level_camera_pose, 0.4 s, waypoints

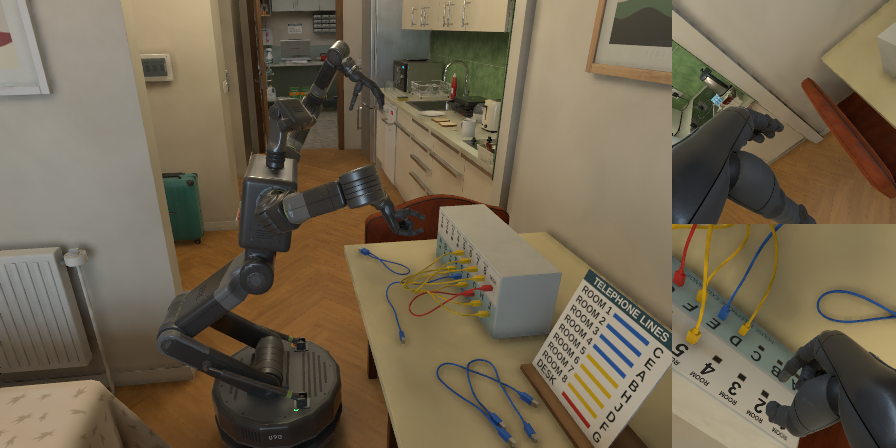R 261 590 1333, 99 13 6, -12 99 -12, 14, tips 15 27 124, 15 67 126, 6 44 74, -10 40 66, -21 39 59. L 111 291 1775, 0 100 0, -100 0 -8, 96, tips 15 12 123, 21 -106 124, 4 -106 125, -13 -107 122, -28 -104 102. Base. Camera 1557, -1 40 92, 100 2 0
R565648583599513506488599488014t500500500i500500500m500500500r500500500l500500500 L528573694500600500400500492096t500500500i500500500m500500500r500500500l500500500 B500500500

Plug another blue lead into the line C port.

R565648583599513506488599488013t500501499i499500500 B525505620
